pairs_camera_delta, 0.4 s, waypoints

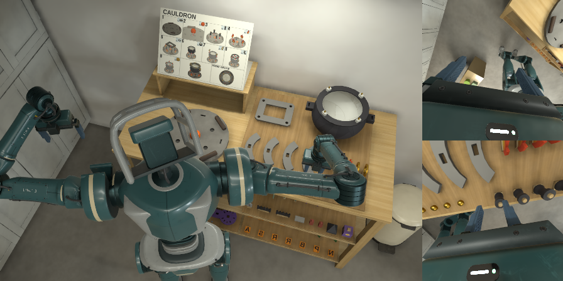R 412 125 1504, 3 55 84, 96 21 -17, 43. L -514 -13 1307, 4 55 84, 99 -11 3, 110. Base. Camera 1469, -4 -55 -84

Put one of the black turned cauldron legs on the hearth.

R: position x=+13 y=+31 z=+7 rotation rx=-0.5 ry=+0.9 rz=+0.6 | L: position x=+0 y=+0 z=+0
